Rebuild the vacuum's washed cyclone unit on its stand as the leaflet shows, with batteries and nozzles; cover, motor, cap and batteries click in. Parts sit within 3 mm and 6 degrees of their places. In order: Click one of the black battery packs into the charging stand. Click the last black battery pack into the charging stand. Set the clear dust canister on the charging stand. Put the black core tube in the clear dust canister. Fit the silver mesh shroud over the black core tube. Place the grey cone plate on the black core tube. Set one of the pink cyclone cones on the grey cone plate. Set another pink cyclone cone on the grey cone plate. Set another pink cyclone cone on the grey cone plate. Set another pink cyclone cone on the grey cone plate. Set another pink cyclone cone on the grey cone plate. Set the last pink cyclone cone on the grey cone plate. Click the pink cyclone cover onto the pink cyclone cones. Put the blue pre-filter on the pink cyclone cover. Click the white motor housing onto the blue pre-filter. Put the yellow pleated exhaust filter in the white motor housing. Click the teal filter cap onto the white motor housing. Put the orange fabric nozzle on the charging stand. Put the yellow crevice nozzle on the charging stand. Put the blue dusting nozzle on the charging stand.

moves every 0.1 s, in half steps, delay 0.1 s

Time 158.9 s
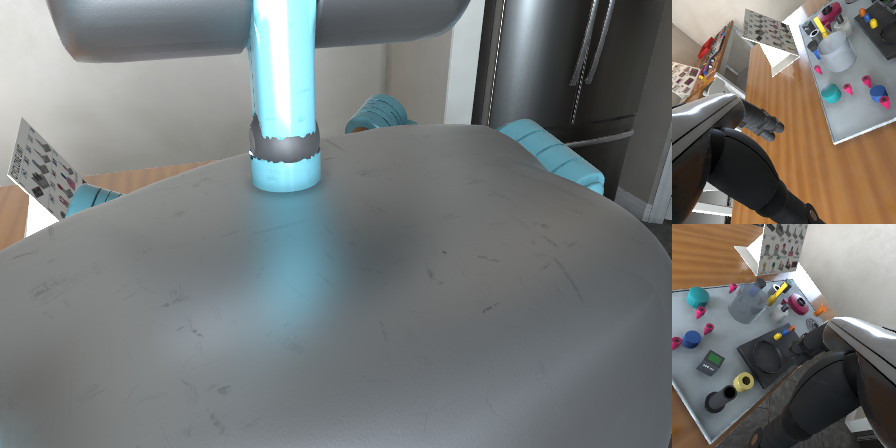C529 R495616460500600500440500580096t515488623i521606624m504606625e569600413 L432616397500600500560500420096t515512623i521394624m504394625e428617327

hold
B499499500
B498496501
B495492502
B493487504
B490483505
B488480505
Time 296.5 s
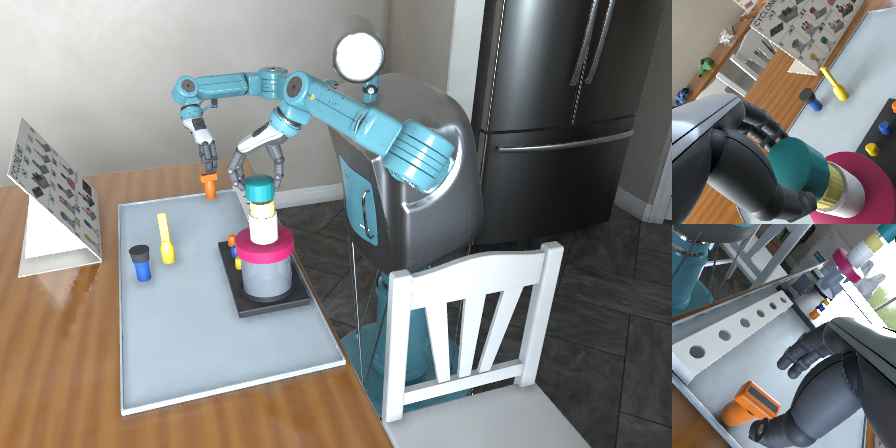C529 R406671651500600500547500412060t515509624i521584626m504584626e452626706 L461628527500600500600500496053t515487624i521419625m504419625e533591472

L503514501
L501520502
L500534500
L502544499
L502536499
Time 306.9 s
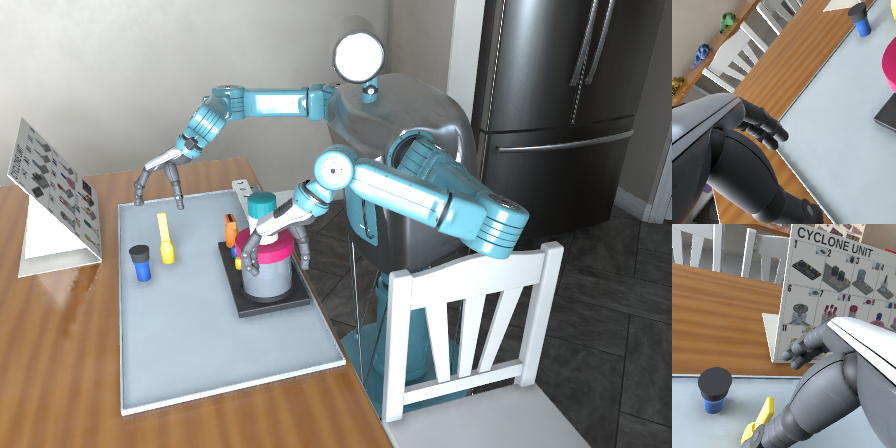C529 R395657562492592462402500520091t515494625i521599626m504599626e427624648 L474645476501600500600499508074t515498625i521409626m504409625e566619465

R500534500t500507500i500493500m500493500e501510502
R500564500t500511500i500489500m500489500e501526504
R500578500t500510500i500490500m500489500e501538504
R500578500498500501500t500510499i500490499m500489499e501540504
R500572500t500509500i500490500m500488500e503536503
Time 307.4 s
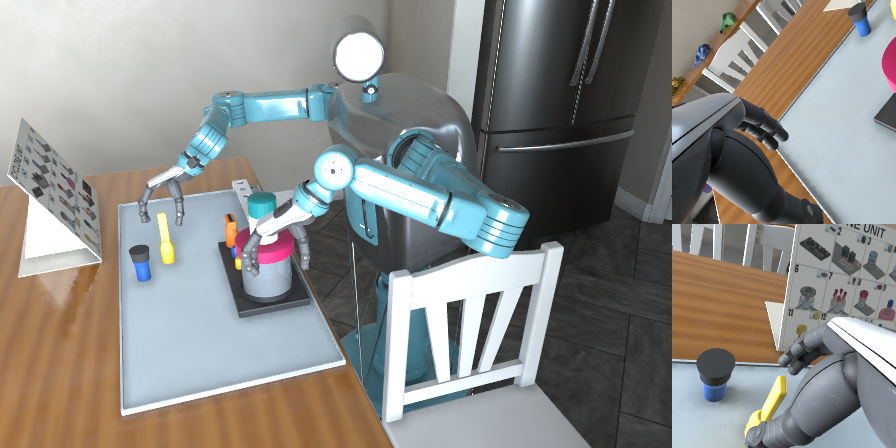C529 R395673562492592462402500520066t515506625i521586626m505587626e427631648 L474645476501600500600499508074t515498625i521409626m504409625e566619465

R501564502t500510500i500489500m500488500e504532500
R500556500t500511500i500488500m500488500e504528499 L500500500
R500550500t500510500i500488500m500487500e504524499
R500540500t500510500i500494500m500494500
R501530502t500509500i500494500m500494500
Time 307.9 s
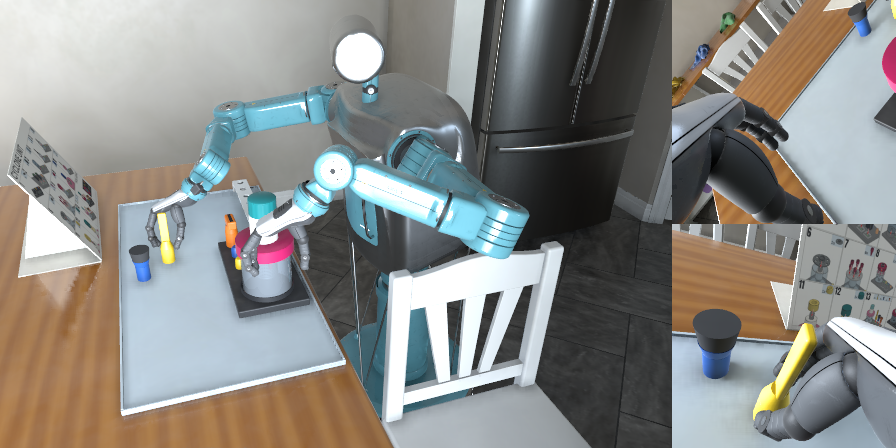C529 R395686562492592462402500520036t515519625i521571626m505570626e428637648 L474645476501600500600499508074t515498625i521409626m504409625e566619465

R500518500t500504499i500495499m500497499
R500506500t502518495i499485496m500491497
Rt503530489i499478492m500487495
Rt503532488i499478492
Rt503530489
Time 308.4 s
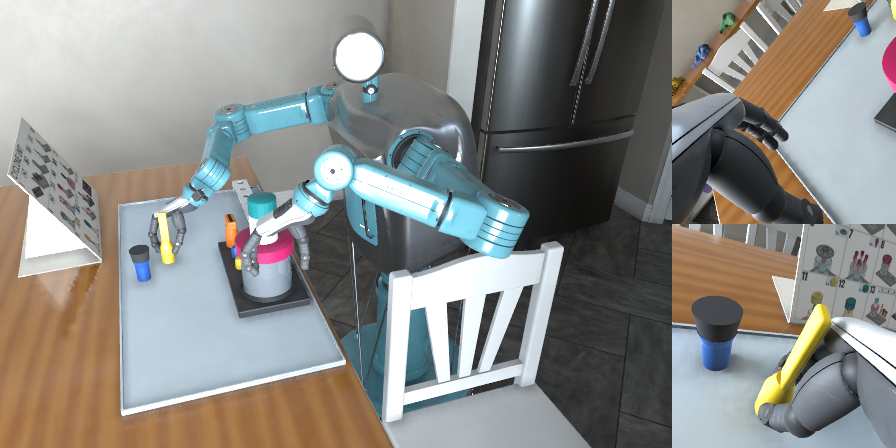C529 R395689562492592462402500520024t515526624i521565625m504565625e428639648 L474645476501600500600499508074t515498625i521409626m504409625e566619465

R500498500t502523492i499484495m500491497
R500482500t501515496i499489497m500494499
R502466499t500511497i499491498m500495499
R513450495500492500500t500508498i500493498m501496499
R528446489502480499500t500505499i500495499m501497499
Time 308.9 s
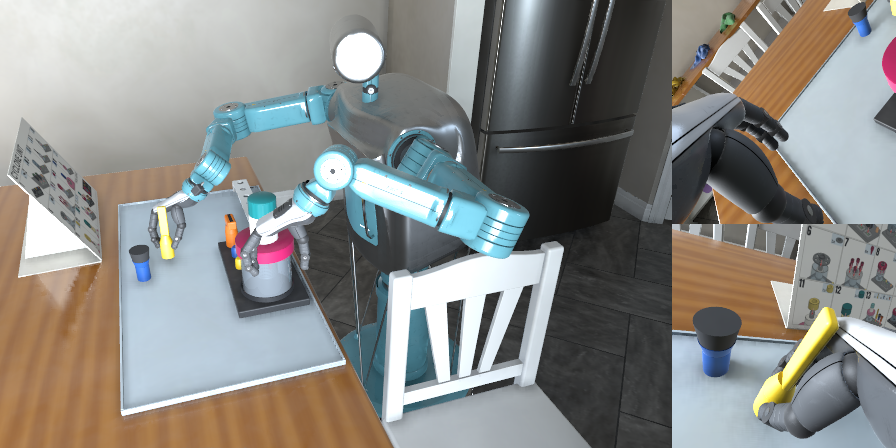C529 R397683562493592462402500518025t515525624i521565625m504565625e428636649 L474645476501600500600499508074t515498625i521409626m504409625e566619465

R536458488502470499500t499504499i500496499m501498499e495472515
R540476487502466499500t500506499e496480519
R538486488502464499500t500508498i500495499e499488520
R534490487500462500500t500510498i499494499m500497499e501492519
R532492488500462500500t500512498i499493499m500496499
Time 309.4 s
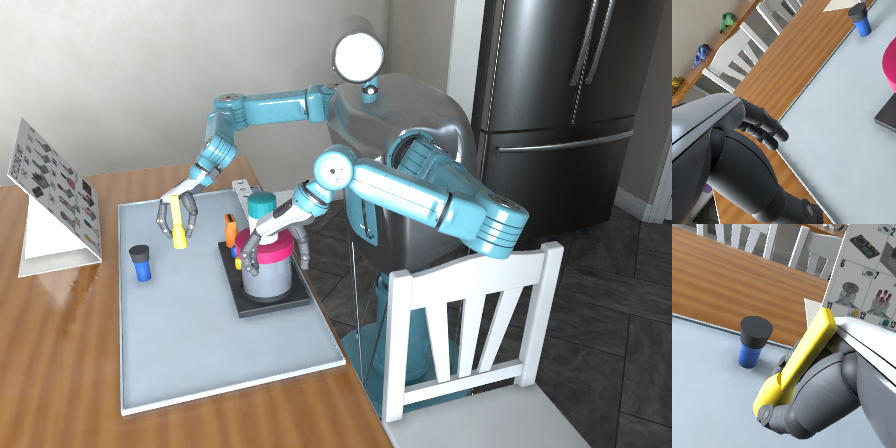C529 R406676559503593463400500491026t515524624i522565625m504565625e427632652 L474645476501600500600499508074t515498625i521409626m504409625e566619465

R531494490502462499500i499492498
R530494489502462499500t501511498
R528494489500462500500t501508498i500494498
R528494489500462500500t501506499i500496499m500497499
R528494489502462499500t500504499i500497499m500498499
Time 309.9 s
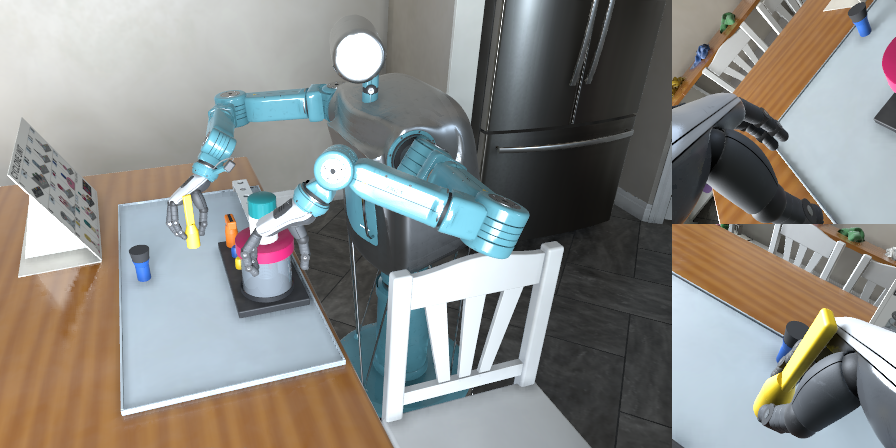C529 R414675556515593467410500457026t515524624i521565625m504565625e427631656 L474645476501600500600499508074t515498625i521409626m504409625e566619465

R526494490503462501500t500504499e499488503
R526494490501462502500t500504499e499488503
R526494490500462500500t500506499e500492500
R528496489502462499500t501510498i500496499e500494496
R530496489500462500500t501512498i499494499m500497500e499496492
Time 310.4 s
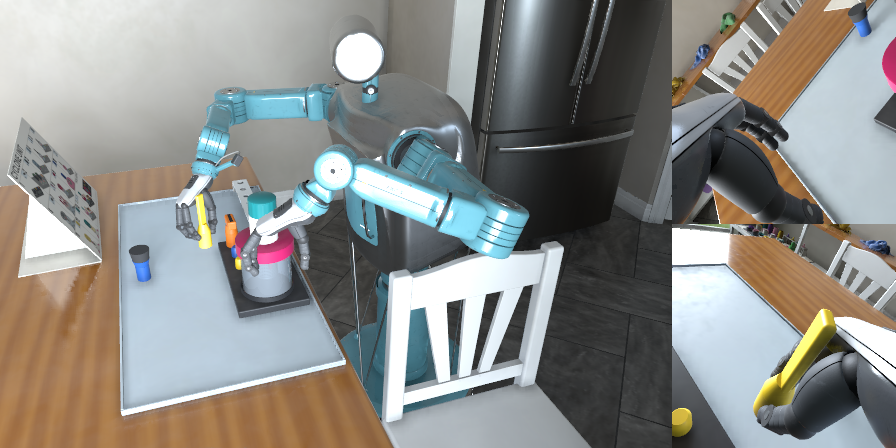C529 R422673554525594475430500429026t515523624i521565625m504564625e427629657 L474645476501600500600499508074t515498625i521409626m504409625e566619465

R530496489501462502500m500497499
R530500489501464502500i499493498m500495499
R532502488501464502500t500507498i500493498m501496498
R534508487500462500500t500505499i500495499m501497499
R535508486500462500500t500503499i500497499
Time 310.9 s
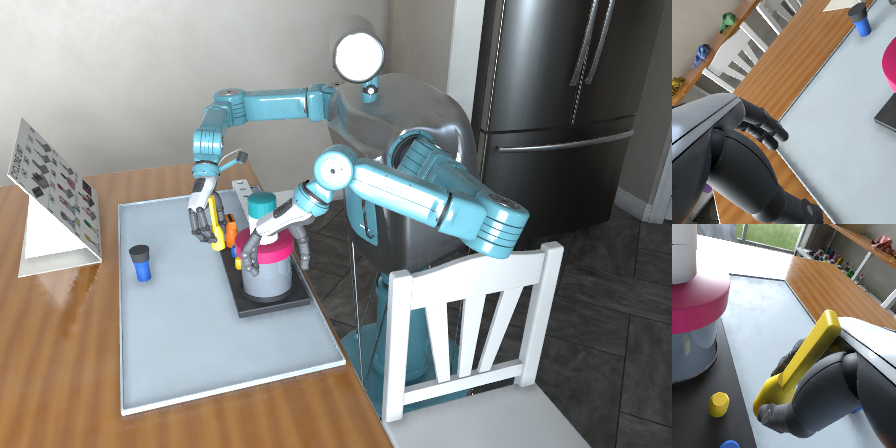C529 R431673550531594487461500408026t515524624i521564625m504564625e427630652 L474645476501600500600499508074t515498625i521409626m504409625e566619465

R537510486501462502500
R541510484501464502500
R537510486502470499500t500508499i500496499
R532508490500478500500t501511498i500495499m500497499
R519504495500488500500t501512498i499494499
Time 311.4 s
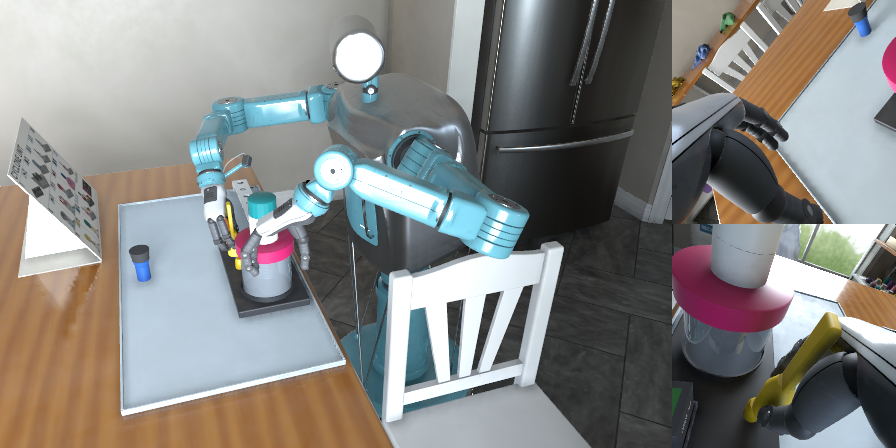C529 R440676547533594496488500401026t515523624i521564625m505564625e427633646 L474645476501600500600499509074t515498625i521409626m504409625e566619465

hold
Rt500508499
R500500500500500500500t500506499i500495499
R500500500500498500500t500503499i500497499m500498499
R502502499499492503500
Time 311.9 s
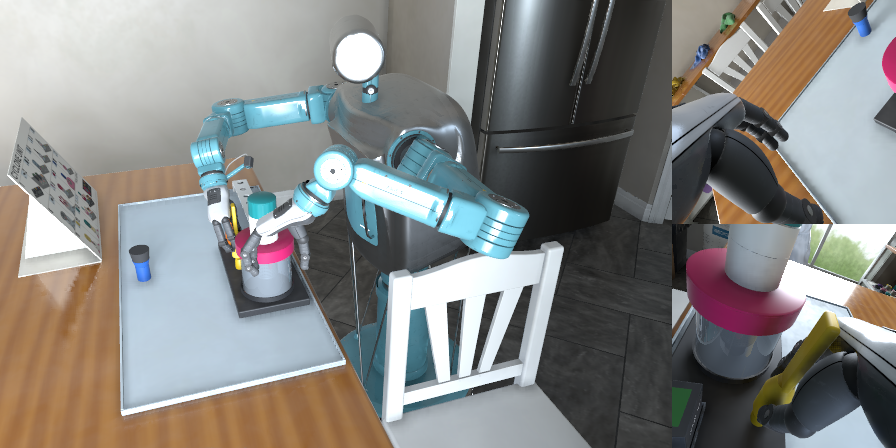C529 R442676547533594498492500400026t515523624i521564626m504564626e427633645 L474645476501600500600499508074t515498625i521409626m504409625e566619465

R504502499497488503500
R504504499497484503500e502500493
R501504497497484503500t501508499i500496499m500497499
R499510498t501511498i500495498
R500520500t501512498i500494498
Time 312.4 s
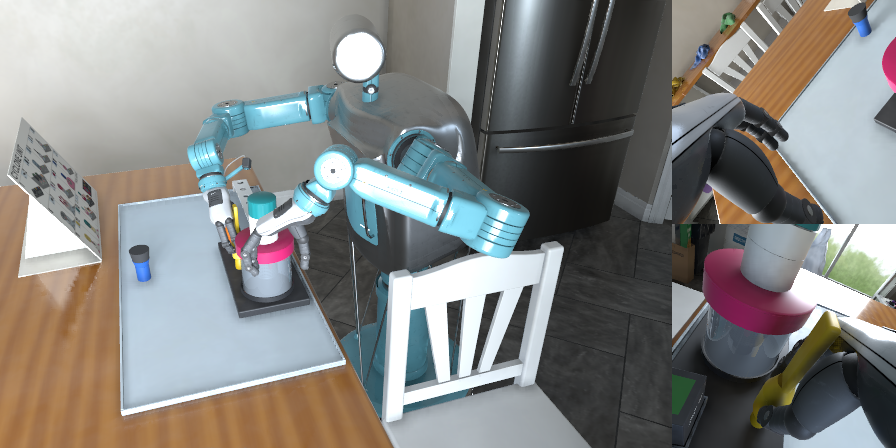C529 R443678547530595499504498400026t515524624i521564625m504564625e428634643 L474645476501600500600499509074t515498625i521409626m504409625e566619465

R500530500t500510498
R501536502i499495499
R500528500t500509498
R500516500
R500508500t501508499
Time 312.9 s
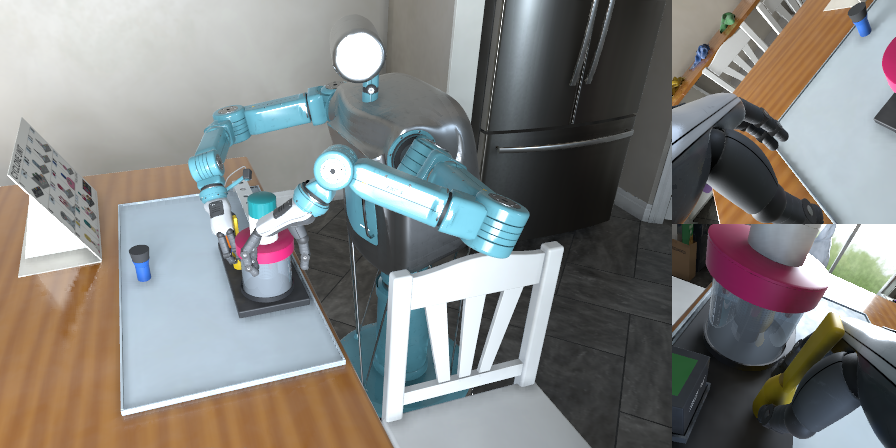C529 R443685547530595499503498400026t515524624i521565625m504564625e429638643 L474645476501600500600499508074t515498625i521409626m504409625e566619465

Rt500506499i500495499
hold
Rt500507499
Rt500505499i500496499m500498499
R500500500t500502500i500499500m500499500
Rt500499500i500501500m500501500
Rt500499500i500502500m500501500
R500498500t500498500i500502500m500502500
R500486500t500497500i500503500m500503500
R500468500t500494500i500507500m500508500
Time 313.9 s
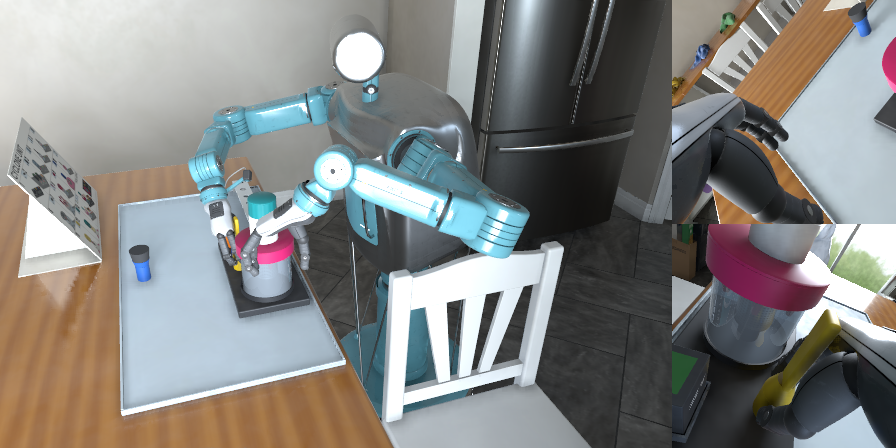C529 R443684547530595499503498400031t515522624i522568626m504567626e428638643 L474645476501600500600499508074t515498625i521409626m504409625e566619465

R500444500t500490500i500512500m500513500
R500426500t500486500i500516500m500516500e493458498
R500410500t500483500i499517500m500518500e494448496
R494404500501500502500t500483500i499517500m500517500e496446495
R469416497500506504500t500490500e499452496
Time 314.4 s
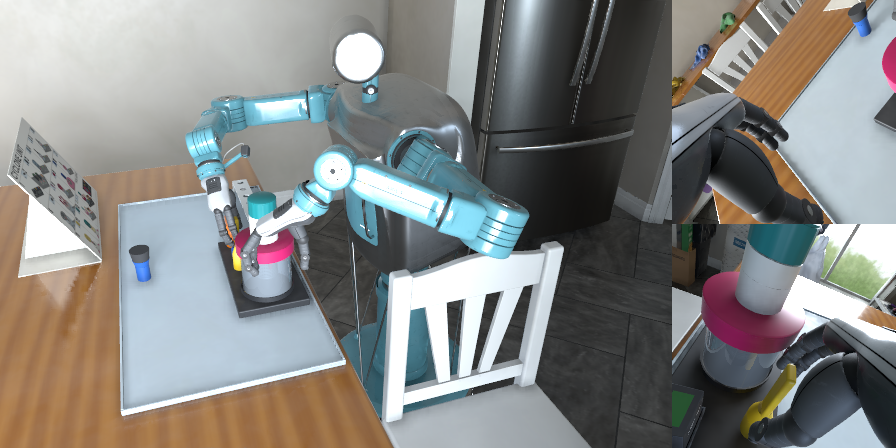C529 R442664547530596499503498400072t515502625i521589626m504589626e427627643 L474645476501600500600499508074t515498625i521409626m504409625e566619465

R440442493500514506500
R418482493502522510500
R410514494503528514500
R407528493504532516500
R412530493505532518500
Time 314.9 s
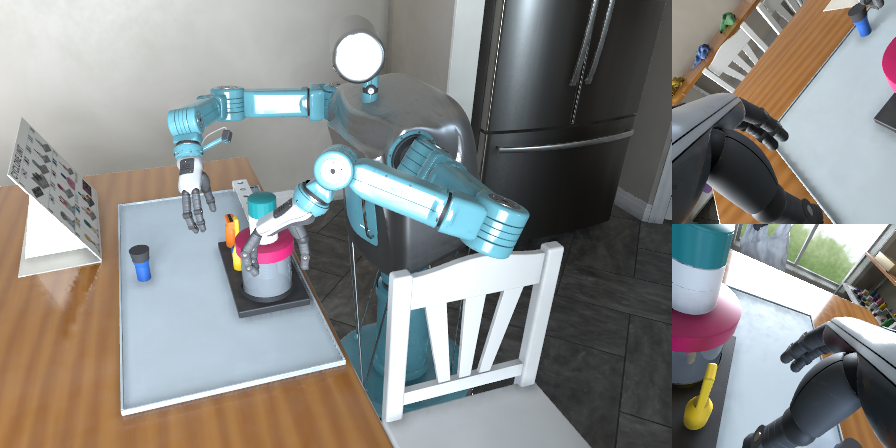C529 R424659545521598496486499401082t515498625i521595626m504595626e427622642 L474645476501600500600499508074t515498625i521409626m504409625e566619465

R414528493505532518500e502490484
R414528493506532517500e504488477
R413528491506532517500e505494468
R415530492506528515500e505502464
R424526493505522513500e506504466
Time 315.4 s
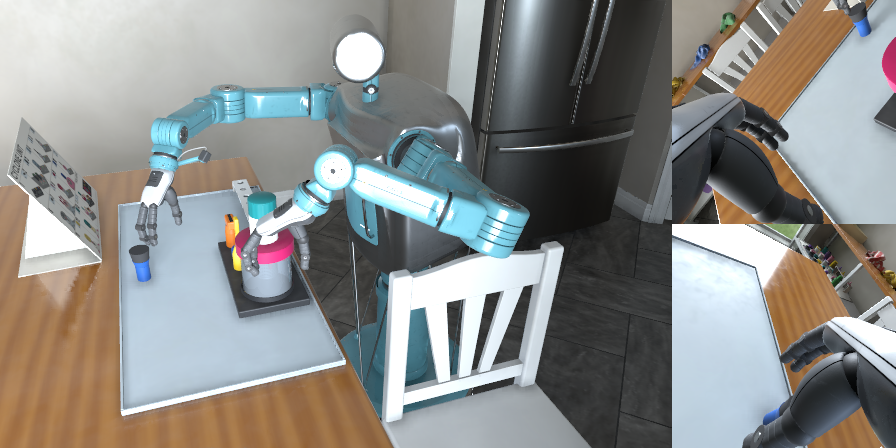C529 R398667543505600498456500410082t515498625i521595626m504595626e428621634 L474645476501600500600499509074t515498625i521409626m504409625e566619465

R438522494504518509500
R451516495503512507500
R464512497502508506500
R481506496
R493504498
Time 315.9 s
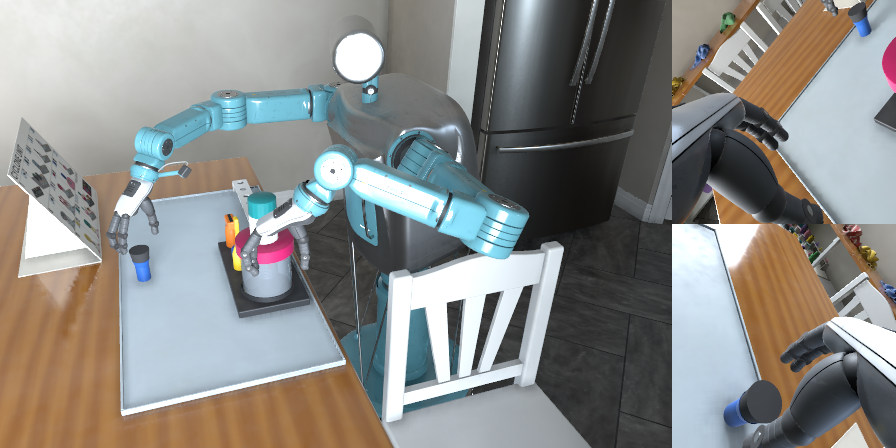C529 R386671542500600500447500415082t515498625i521595626m504595626e430623627 L474645476501600500600499508074t515498625i521409626m504409625e566619465

hold
hold
R500518500t500502500m500498500
R500536500t500507500i500494500m500492500
R501540502t500511500i500490500m500489500
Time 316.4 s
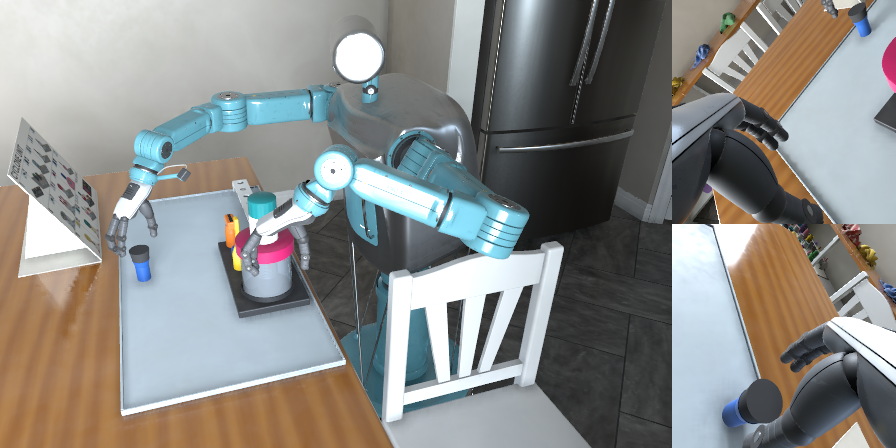C529 R386675542500600500447500415079t515500625i521594626m504593626e430625627 L474645476501600500600499508074t515498625i521409626m504409625e566619465

R500530500t500511500m500488500
R500520500t500510500i500491500m500488500
R500512500t500510500i500491500m500488500
Rt500510500i500490500m500494500
R500502500t500509500i501490500m500494500
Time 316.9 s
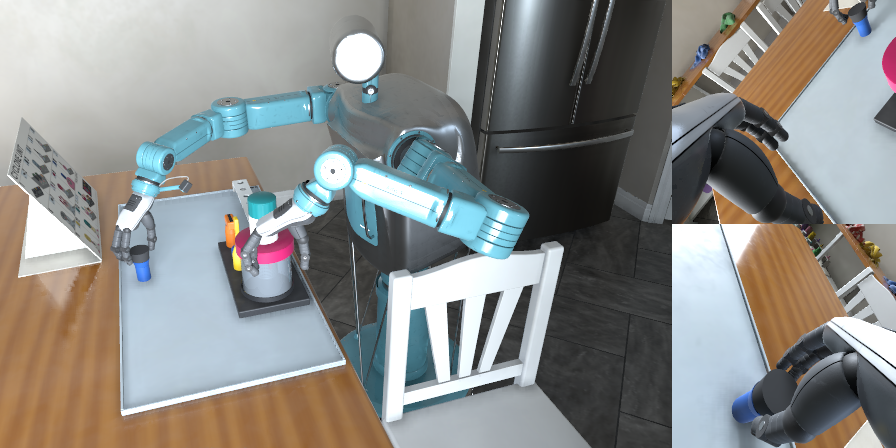C529 R386680542500600500447500415046t515516625i521579626m504575626e430628627 L474645476501600500600499508074t515498625i521409626m504409625e566619465

Rt501509499i500493499m500494499
Rt500499500i500497500m500497500
Rt500505499i500494499m500498499
R500498500t501514497i500489498m500496499
R500484500t501520495i500487497m501494498
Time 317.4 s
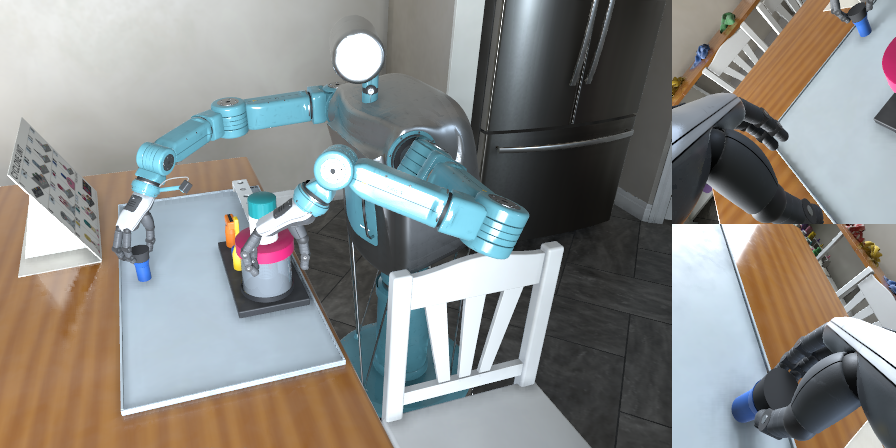C529 R386680542500600500447500415038t515520625i521572626m504572625e430628627 L474645476501600500600499508074t515498625i521409626m504409625e566619465

R503468501t501516497i499490498m501496499
R517452506t501513498m500495499
R535446512t501509498i499492498m500496499e493460531
R560458522t501507499i500494499m500497499e490460551
R584474528t501505499i500495499m500498499e491468559
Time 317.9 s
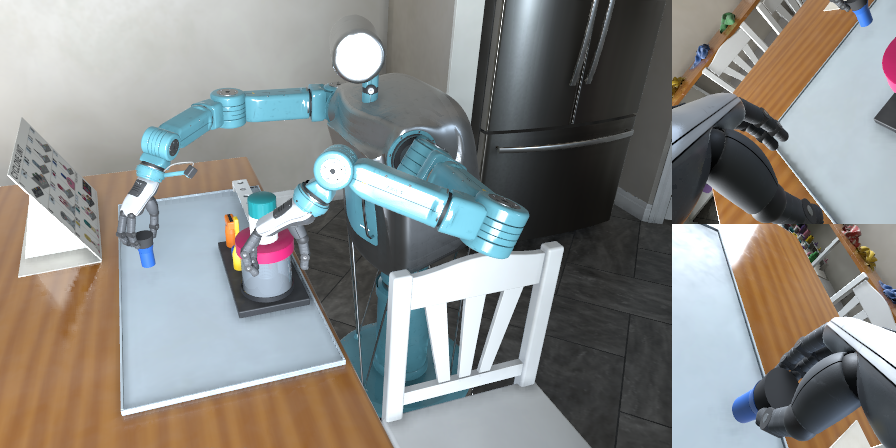C529 R393669544499600500447499415036t515520624i521571625m504571625e429620634 L474645476501600500600499508074t515498625i521409626m504409625e566619465

R594488532t501504500i500497500m500499500e493478559
R596488532e496480551
R598492533e498486544
R598494531e500484534
R593496531t500503499i500497499e501486525
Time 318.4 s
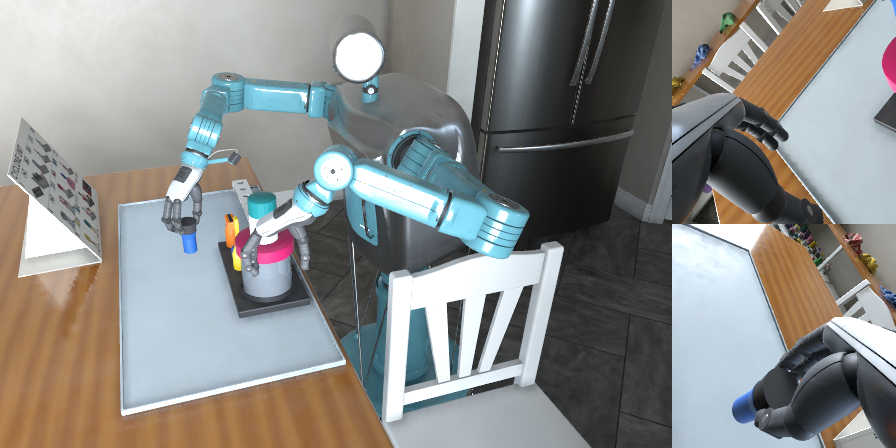C529 R416666552499600500447499415037t515520625i521572626m504571625e427616645 L474645476501600500600499508074t515498625i521409626m504409625e566619465

R586498529e501488519
R572502526
R559504520t500504500
R546504514t501509499i500496499
R534504510t501513498i499493499m500497499
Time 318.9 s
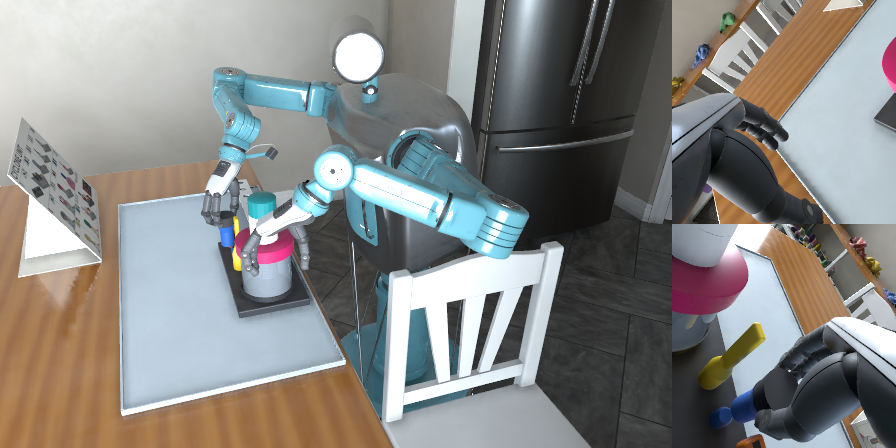C529 R435666559499600500447499415038t515519624i521571625m504571625e427613650 L474645476501600500600499508074t515498625i521409626m504409625e566619465

R517502506t501512498
Rt501508499i499494499
Rt500506499i500495499m501498499
Rt500505499i500496499
Rt500503500i500497500m500499500
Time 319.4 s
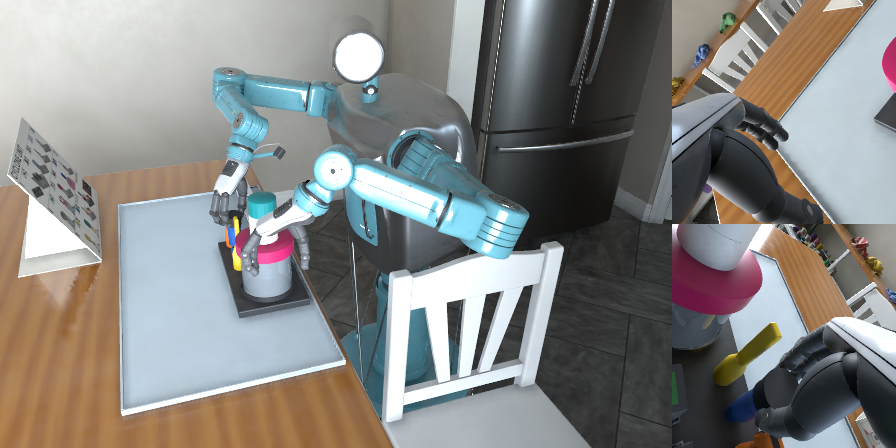C529 R439667560500600500447500415037t515520624i521571625m504571625e427613651 L474645476501600500600499508074t515498625i521409626m504409625e566619465

R502504499
R502510499499500503500t500506499i500496499m500499500
R502516499t500505499i500497499
R500520500t500504499
R500530500t501503500
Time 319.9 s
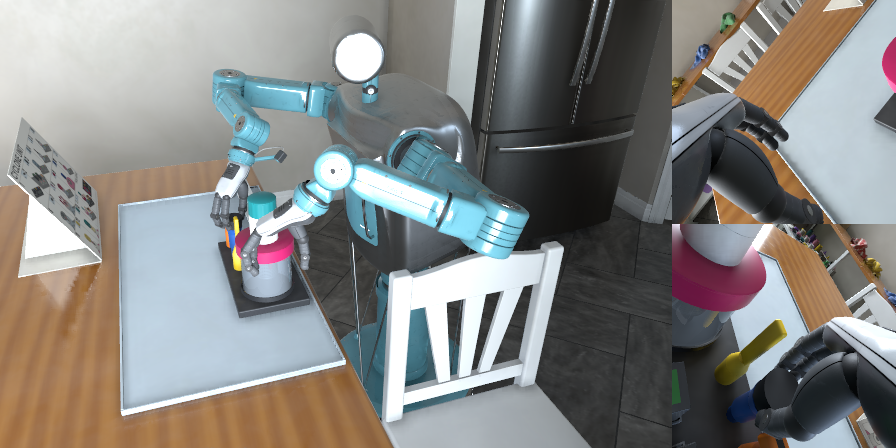C529 R439670560498600500447499415037t515519624i521571625m504571625e427615650 L474645476501600500600499508074t515498625i521409626m504409625e566619465

R500536500t501506499
R500530500t501509499i499495499m500498499
R500518500
hold
R500502500t501507499
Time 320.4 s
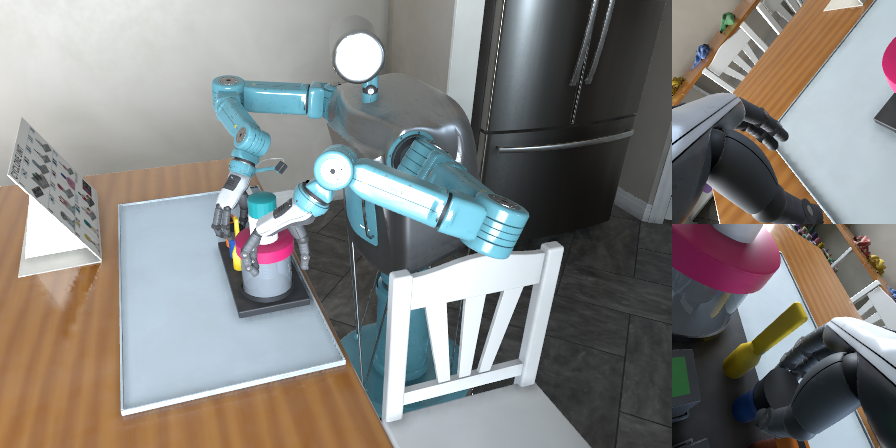C529 R439676560499600500447499415037t515520625i521572626m504571625e427619650 L474645476501600500600499508074t515498625i521409626m504409625e566619465

hold
Rm500498500
Rt500505500i500497500m500499500
R500500500t500502500i500499500
Rt500499500i500501500m500501500
R500500500t500499500i500501500
R500498500t500498500i500502500m500502500e501490502
R500484500t500498500i500503500m500503500
R498466501t500494500i500506500m500507500
R497446508t500491500i500510500m500511500
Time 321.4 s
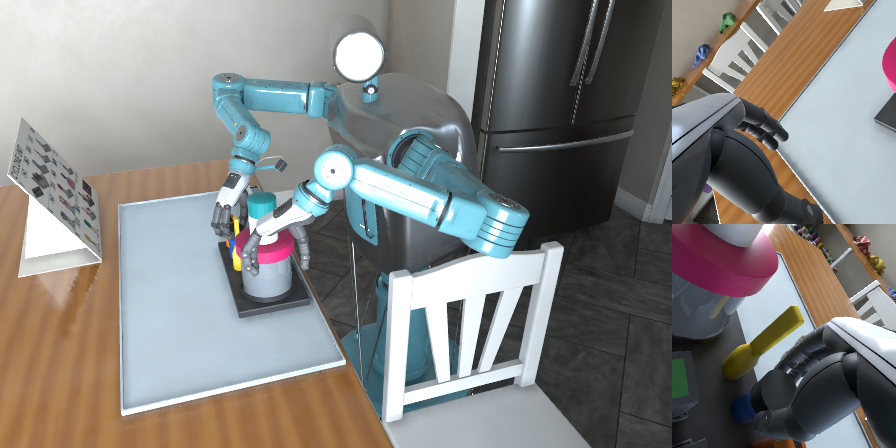C529 R439672560498600500447499415045t515516625i521576626m504575625e427616650 L474645476501600500600499508074t515498625i521409626m504409625e566619465

R493432520
R482436548500504500500t500496500
R471452575500508500500
R463466593502510499500e521482599
R463474598502512499500
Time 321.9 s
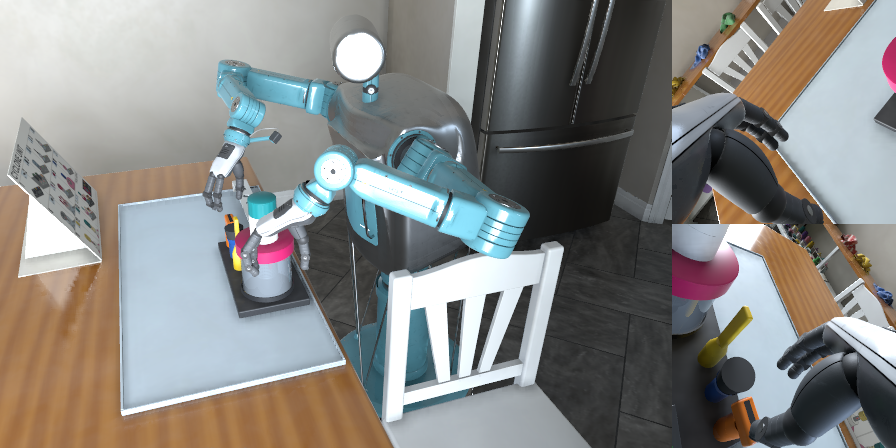C529 R434659572498600499444498417060t515509625i521584626m504584625e429611661 L474645476501600500600499508074t515498625i521409626m504409625e566619465

R463478598502514499500
R461478599502516499500
R462478601501516497500
R463478600499516498500
R463478598500516500500
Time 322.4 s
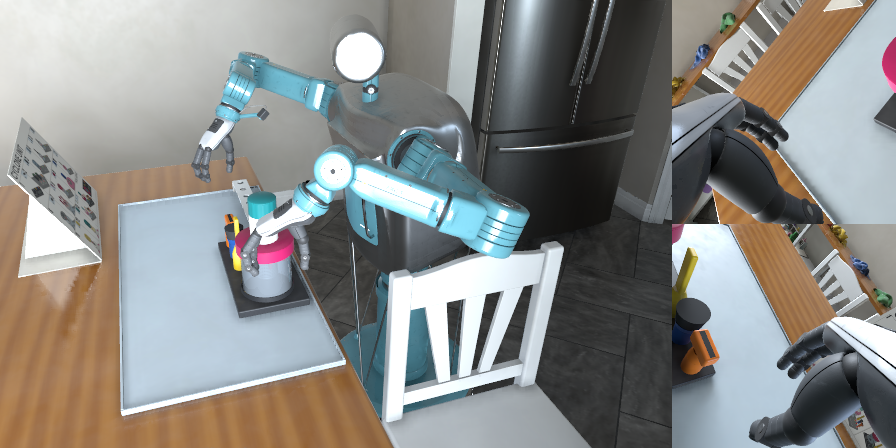C529 R423652601499600499432499426060t515509625i521584626m504584625e441612693 L474645476501600500600499508074t515498625i521409626m504409625e566619465

R463478598502516499500
R463478593502514499500
R465480588502512499500
R468484579502508499500
R474486566502506499500
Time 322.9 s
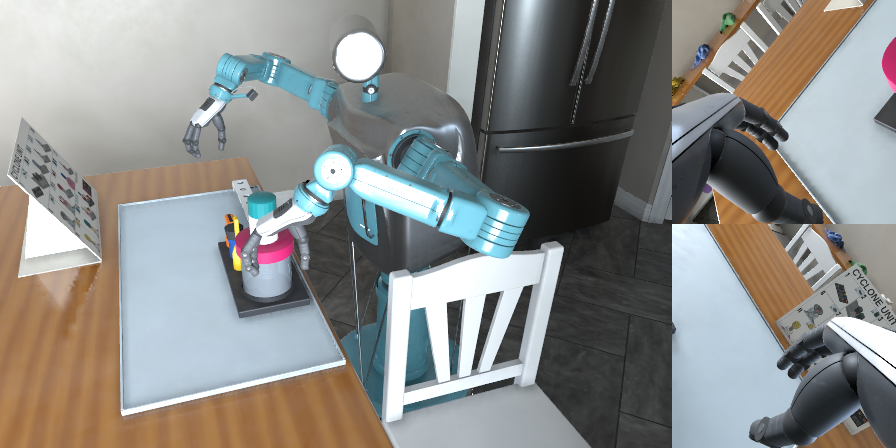C529 R414647623500600500425500434060t515509625i521584626m504584625e453616706 L474645476501600500600499508074t515498625i521409626m504409625e566619465

R480490548500506500500
R487492533
R494496517
hold
R498500501
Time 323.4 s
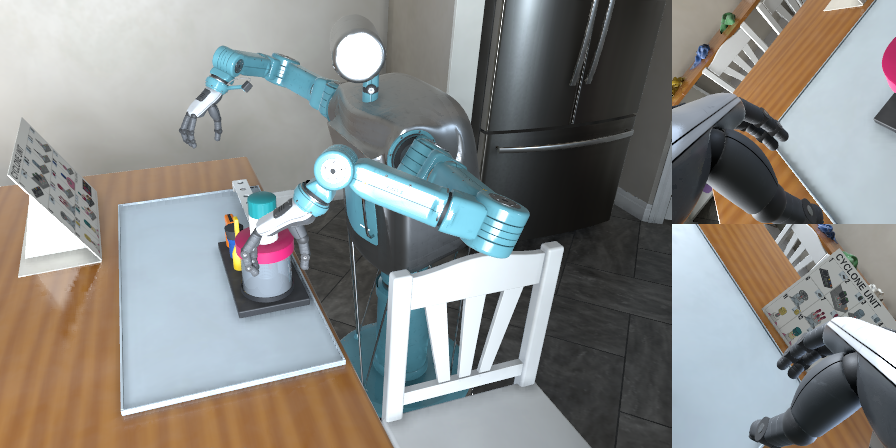C529 R410645633500600500423500437060t515509625i521584626m504584625e459618712 L474645476501600500600499508074t515498625i521409626m504409625e566619465

hold
hold
hold
hold
hold
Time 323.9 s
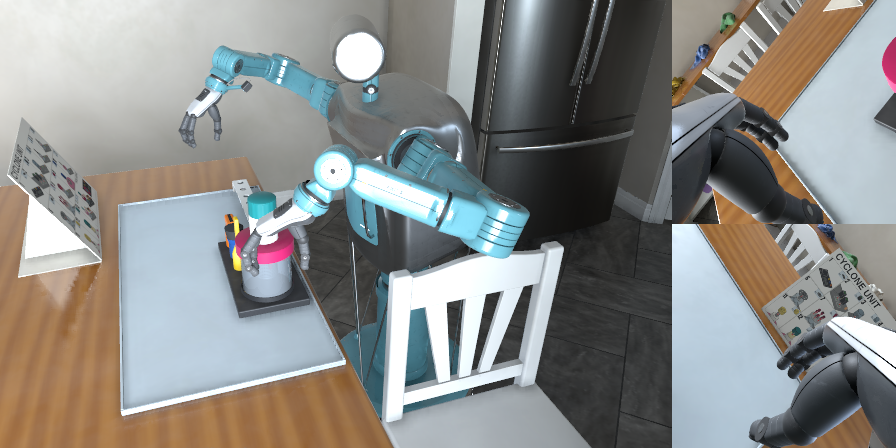C529 R410645633500600500423500437060t515509625i521584626m504584625e459618711 L474645476501600500600499508074t515498625i521409626m504409625e566619465

hold
hold
hold
hold
hold
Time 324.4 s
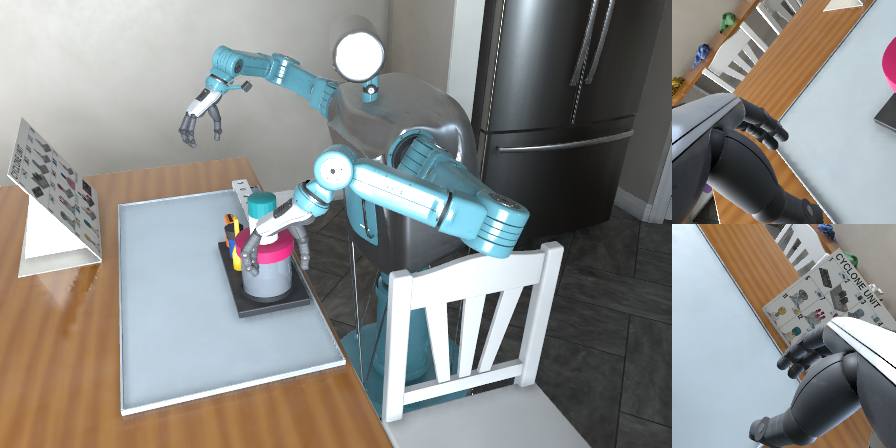C529 R410645633500600500423500437060t515509625i521584626m504584625e459618711 L474645476501600500600499508074t515498625i521409626m504409625e566619465

done
